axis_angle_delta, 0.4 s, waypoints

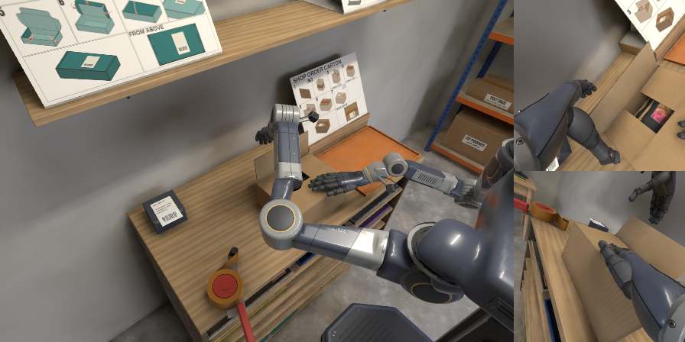R 444 -14 89, 12 38 -92, 65 66 36, 30, tips 56 104 75, 26 144 97, 4 153 103, -18 145 97, -40 123 84. L 635 113 258, -7 0 -100, -93 35 7, 96, tips 16 21 118, 21 -115 119, 4 -116 120, -12 -116 117, -28 -113 96. Base. Camera 74 647 932, 55 -45 -70, -63 -78 0

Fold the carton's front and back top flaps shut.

right position: -0.4 -0.1 -1.2; rotation: -0.39 0.92 0.09 3.5; gripper: 2.8; thumb: 0.1 0.0 0.0; index: 0.0 0.1 -0.1; middle: 0.1 -0.5 0.5; ring: 0.0 -1.0 1.1; little: 0.0 -0.7 0.7
left position: 0.5 0.5 -4.3; rotation: 0.08 0.19 0.98 5.3; thumb: 0.0 0.0 0.0; index: 0.0 0.0 0.0; middle: 0.0 0.1 0.0; little: 0.0 0.0 0.0
base: 0.0 0.0 0.0
